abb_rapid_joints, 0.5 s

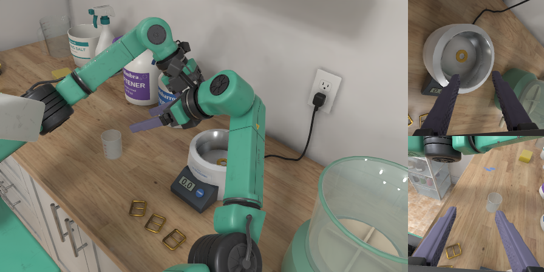R joints 79 11 -47 62 -73 90 -54, 452 111 240, -21 79 -57, 97 26 0, 61. L joints 87 23 -45 51 -101 92 56, 605 62 208, 30 -49 -82, 44 -69 57, 50. Torso joints 729. Camera 58 -377 692, 61 49 -62, 67 -74 7
T_ROB_R: MoveAbsJ [78.9,11.1,-46.8,61.7,-73.5,89.7,-54.1], vmax, fine, tool0;
T_ROB_R: g_MoveTo 60.9;
T_ROB_L: MoveAbsJ [87.1,22.6,-45.5,50.9,-101.4,91.7,56.4], vmax, fine, tool0;
T_ROB_L: g_MoveTo 49.8;
Set_torso [729.5];

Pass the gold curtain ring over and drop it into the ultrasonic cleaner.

Stop;
